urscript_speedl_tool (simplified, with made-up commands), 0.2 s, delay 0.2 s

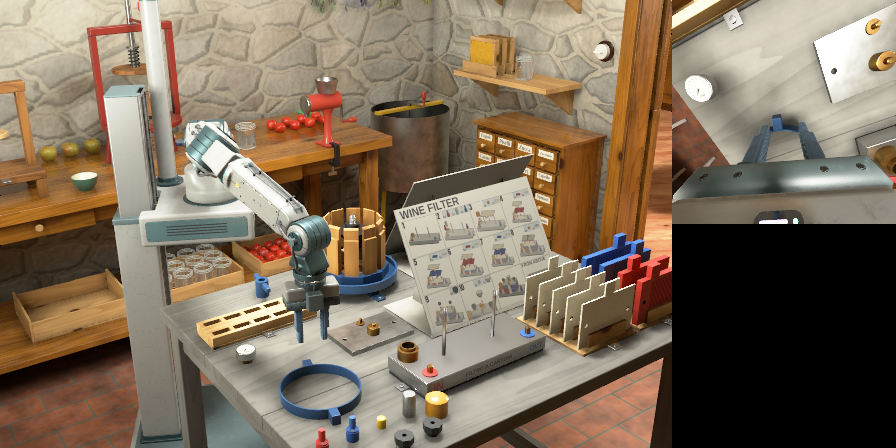R -70 810 1421, -1 100 0, 97 1 26, 40. Base. Camera 882, -1 37 93, 100 2 0

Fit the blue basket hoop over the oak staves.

speedl(in_tool([0.000, 0.000, 0.000, 0.00, 0.00, 0.00]), a=5)
rq_move(162)
set_base([0.000, 0.000, 0.00])
